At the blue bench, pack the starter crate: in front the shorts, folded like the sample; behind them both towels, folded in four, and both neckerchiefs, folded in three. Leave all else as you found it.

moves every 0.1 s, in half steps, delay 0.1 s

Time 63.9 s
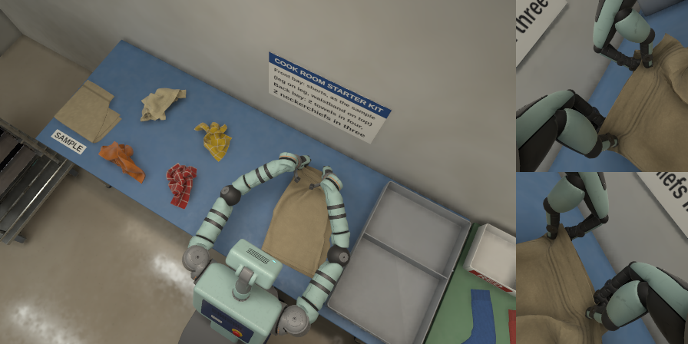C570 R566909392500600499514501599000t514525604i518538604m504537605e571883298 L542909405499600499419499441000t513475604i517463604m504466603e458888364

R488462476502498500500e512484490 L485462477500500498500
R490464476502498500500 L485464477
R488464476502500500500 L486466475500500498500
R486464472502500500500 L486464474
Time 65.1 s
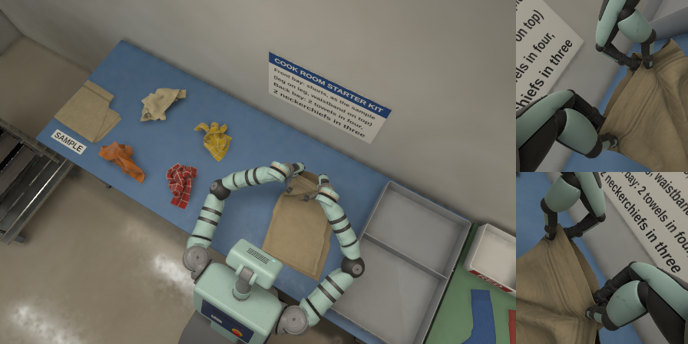C570 R556886374500600505514495599000t514525604i518538604m504538605e582872286 L532886387504600503419505441000t513475604i517463604m504467603e447880368

R494492487 L492490489
hold
hold
R498496498
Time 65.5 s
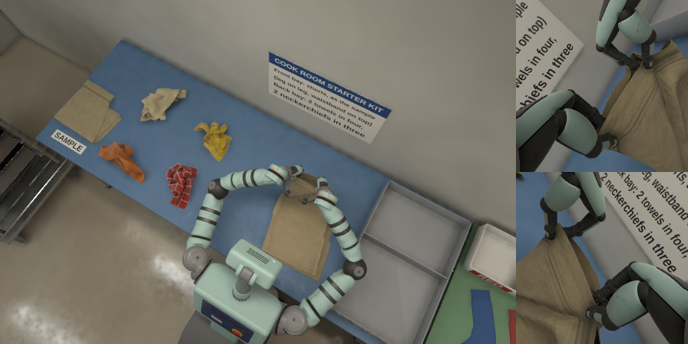C570 R555885372500600505514495599000t514525604i518538604m504538605e583872285 L531885385504600503419505441000t513475604i517463604m504467603e446880368

hold
hold
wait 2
B498500500
B490499500
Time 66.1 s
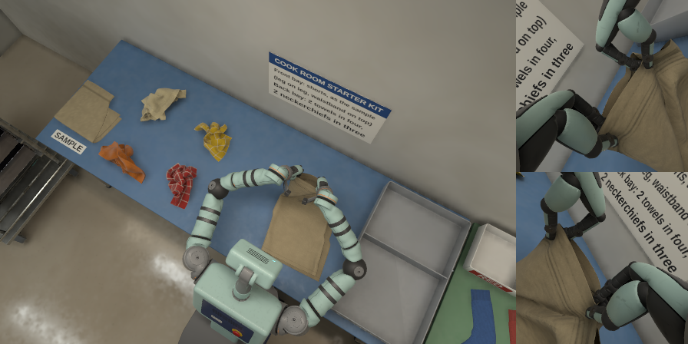C570 R555885372500600505514495599000t514525604i518538604m504538605e583872285 L531885385504600503419505441000t513475604i517463604m504467603e446880368

B476498501
B462498501
L492486485502500498500 B452498501
B445497501
